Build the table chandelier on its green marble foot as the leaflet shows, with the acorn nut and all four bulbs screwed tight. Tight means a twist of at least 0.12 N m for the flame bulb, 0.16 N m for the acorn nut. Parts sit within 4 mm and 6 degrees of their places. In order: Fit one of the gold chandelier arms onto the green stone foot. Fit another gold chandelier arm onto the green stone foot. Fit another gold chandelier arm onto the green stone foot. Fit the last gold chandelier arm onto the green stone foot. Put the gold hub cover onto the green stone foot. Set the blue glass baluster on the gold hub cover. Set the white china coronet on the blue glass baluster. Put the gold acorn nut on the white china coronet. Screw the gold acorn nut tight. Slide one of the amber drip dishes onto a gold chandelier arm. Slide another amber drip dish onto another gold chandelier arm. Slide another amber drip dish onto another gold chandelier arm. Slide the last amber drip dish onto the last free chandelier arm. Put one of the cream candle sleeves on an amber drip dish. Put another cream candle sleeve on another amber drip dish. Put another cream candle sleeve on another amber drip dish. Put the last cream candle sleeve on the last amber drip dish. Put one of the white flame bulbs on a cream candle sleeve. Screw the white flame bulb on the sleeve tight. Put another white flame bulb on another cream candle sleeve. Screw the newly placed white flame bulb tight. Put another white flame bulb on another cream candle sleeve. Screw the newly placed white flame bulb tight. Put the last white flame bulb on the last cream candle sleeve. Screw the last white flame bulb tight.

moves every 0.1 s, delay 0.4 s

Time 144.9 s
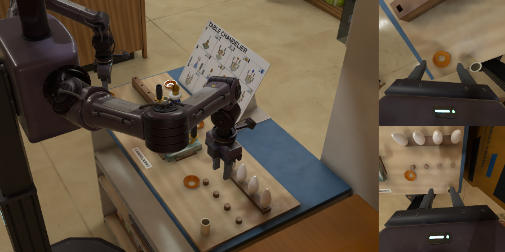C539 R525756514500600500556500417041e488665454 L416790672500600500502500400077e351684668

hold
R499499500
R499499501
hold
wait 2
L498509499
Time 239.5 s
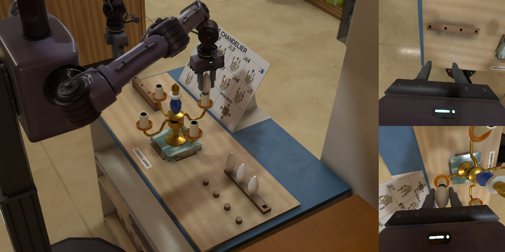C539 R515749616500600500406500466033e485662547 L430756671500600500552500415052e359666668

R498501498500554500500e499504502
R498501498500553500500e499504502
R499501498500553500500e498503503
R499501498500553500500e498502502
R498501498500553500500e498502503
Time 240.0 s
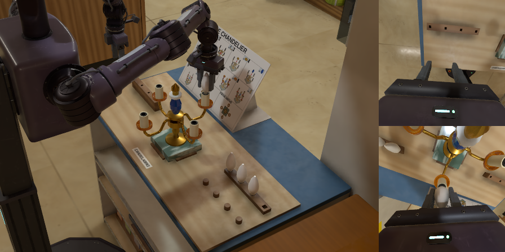C539 R514749616500600500421500561033e486664547 L430756671500600500552500415052e359666669

R499501498500554500500e498503503
R499501498500554500500e499505502
R499501498500553500500e498504503
R499501498500553500500e498502502
R499501498500553500500e498503503
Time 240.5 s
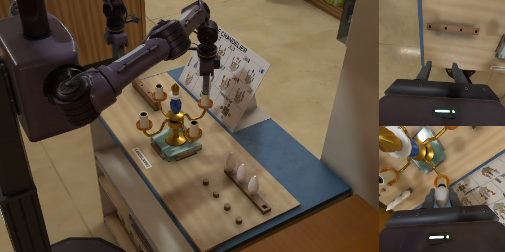C539 R514749616500600500511500599033e486664547 L430756671500600500552500415052e359666669

R499501498500553500500e498505504
R499501498500553500500e498505504
R499501497500553500500e498503503
R499501497500553499500e498502503
R499501497500554499500e498504504
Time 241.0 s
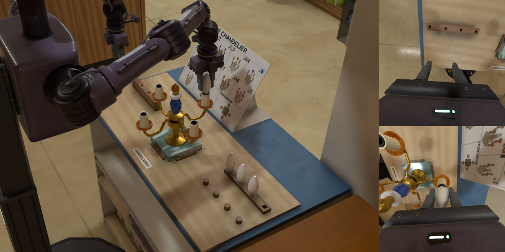C539 R514749616500600500590500543033e486664547 L430756671500600500552500415052e359666669

R499501497500554500500e498505504
R499501497500553500500e498504503
R498501497500550499500
R498501497500546500500
R499502497500537500500
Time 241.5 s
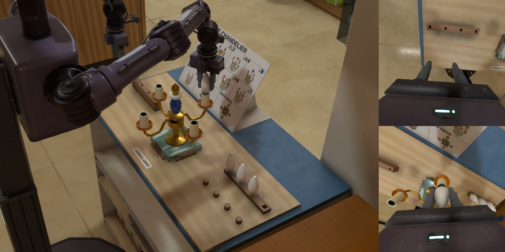C539 R515749616500600500584500446033e486665548 L430756671500600500552500415052e359666669

R498501497500525500500
R498501497500513500500
hold
hold
R499499498
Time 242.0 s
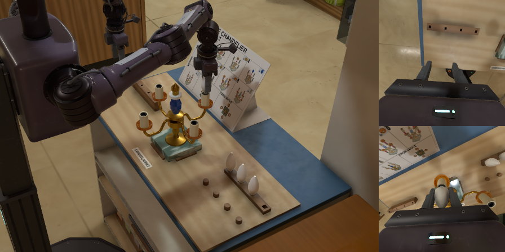C539 R515749616500600500517500402033e486668548 L430756671500600500552500415052e359666669

hold
hold
hold
R499499497500500500515
hold
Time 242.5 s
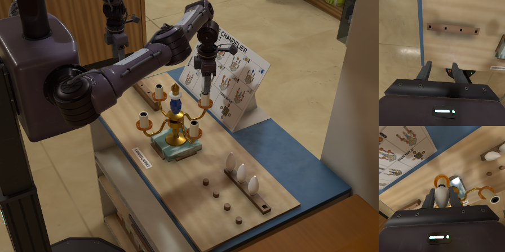C539 R515749616500600500510500401033e486669548 L430756671500600500552500415052e359666669

hold
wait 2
R498500498500492500500e496498504
R498501498500482500500
R498501498500469500500e495493503
R498501498500458500500
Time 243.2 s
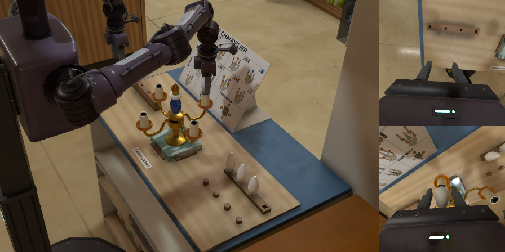C539 R515749616500600500510500401048e486669548 L430756671500600500552500415052e359666669

R499499497500452500500
R499499497500449500500
R499499497500448500500
R499499498500447500500
R498500498500447500500e496497503
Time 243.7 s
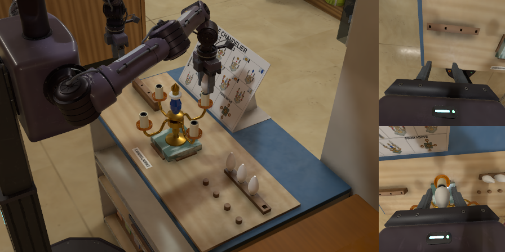C539 R514750616500600499553499415048e485665548 L430756671500600500552500415052e359666669

R498499498500448500500e498502503
R499499498500448500500e499504503
R500500498500448500500e499504503
R499500498500448500500e499503502
R499499497500448500500e499503502
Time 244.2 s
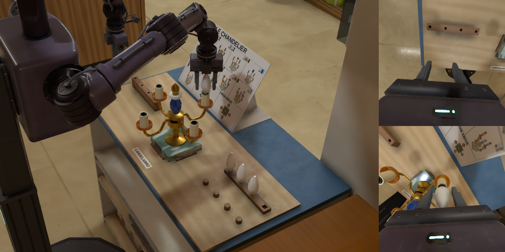C539 R514750616501600499600499510048e484660548 L430756671500600500552500415052e359666669

R499499498500448500500
R499500498500448500500e498502503
R499499497500449500500e500505503
R499499497500452500500e500504502
R499500498500462500500
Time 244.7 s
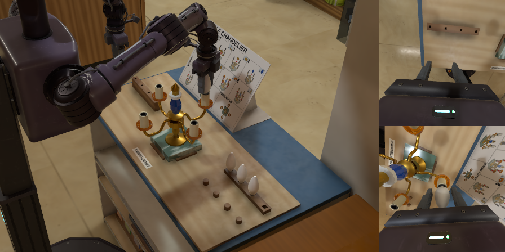C539 R514750616501600500545500589048e484660547 L430756671500600500552500415052e359666669

R499500498500473500500e498503504
R499499498500485500500
hold
hold
hold
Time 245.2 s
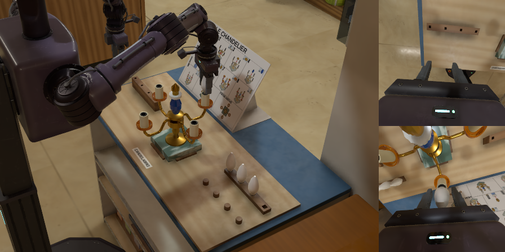C539 R514750616500600500462500592048e484659547 L430756671500600500552500415052e359666669

hold
R500499497
R500499495
hold
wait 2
R499500498500500500460
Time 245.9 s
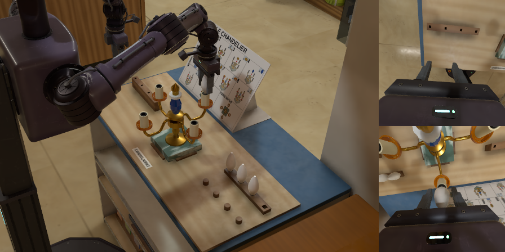C539 R514750616500600500454500589048e484659547 L430756671500600500552500415052e359666669

R499500498500500500460
R499499498500500500460
hold
R499499498500500500460
hold
